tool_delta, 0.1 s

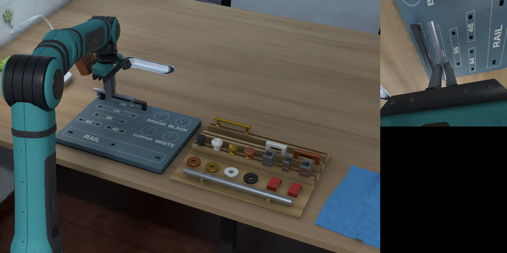R -275 1094 1729, 0 100 -1, -44 0 -90, 11. Camera 1935, -1 58 81, 100 2 0

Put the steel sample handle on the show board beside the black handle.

R499500514500500500489
